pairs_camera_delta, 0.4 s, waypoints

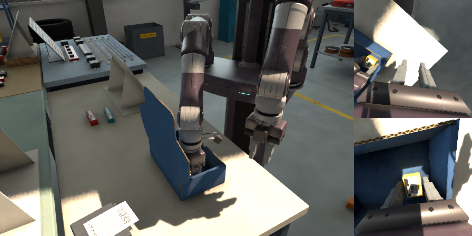R 45 190 805, 3 85 52, 46 45 -77, 52. L 239 108 707, 3 85 53, 81 28 -51, 32. Base. Camera 1404, -3 -86 -52

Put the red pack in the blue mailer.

R: position x=-7 y=-71 z=-35 rotation rx=+0.0 ry=-0.8 rz=-0.6 | L: position x=+0 y=+0 z=+0 rotation rx=+0.0 ry=+0.0 rz=+0.0 | base forward=+0 left=+0 turn_left=+0.0
